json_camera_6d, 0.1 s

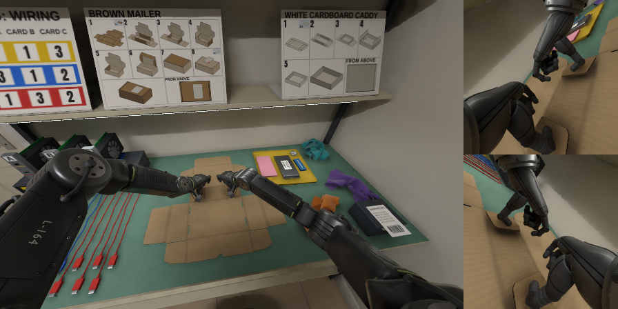R -37 154 754, -15 65 75, -68 -61 40, 30, tips 14 10 91, 13 68 92, 5 36 62, -8 34 55, -18 33 50. L -126 163 745, 10 63 77, -45 72 -53, 30, tips 13 -10 91, 13 -68 91, 5 -37 63, -9 -33 55, -18 -32 50. Base. Head -8 40. Camera 631, 0 -76 -65
{"right": {"position": [-0.037, 0.154, 0.754], "rotation": [-0.716, 0.452, -0.532, -0.683, -0.612, 0.399], "gripper": 0.030, "thumb": [0.014, 0.010, 0.091], "index": [0.013, 0.068, 0.092], "middle": [0.005, 0.036, 0.062], "ring": [-0.008, 0.034, 0.055], "little": [-0.018, 0.033, 0.050]}, "left": {"position": [-0.126, 0.163, 0.745], "rotation": [0.888, 0.296, -0.351, -0.449, 0.721, -0.527], "gripper": 0.030, "thumb": [0.013, -0.010, 0.091], "index": [0.013, -0.068, 0.091], "middle": [0.005, -0.037, 0.063], "ring": [-0.009, -0.033, 0.055], "little": [-0.018, -0.032, 0.050]}, "base": [0.000, 0.000, 0.000], "head": [-0.145, 0.703]}

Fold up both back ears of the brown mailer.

{"right": {"position": [-0.032, 0.149, 0.750], "rotation": [-0.703, 0.462, -0.542, -0.696, -0.605, 0.387], "gripper": 0.030, "thumb": [0.013, 0.008, 0.090], "index": [0.013, 0.069, 0.091], "middle": [0.005, 0.036, 0.062], "ring": [-0.008, 0.033, 0.055], "little": [-0.018, 0.033, 0.050]}, "left": {"position": [-0.130, 0.159, 0.739], "rotation": [0.877, 0.313, -0.365, -0.471, 0.712, -0.520], "gripper": 0.030, "thumb": [0.013, -0.009, 0.090], "index": [0.013, -0.068, 0.091], "middle": [0.005, -0.036, 0.062], "ring": [-0.009, -0.033, 0.056], "little": [-0.018, -0.032, 0.051]}, "base": [0.000, 0.000, -0.001], "head": [-0.145, 0.703]}
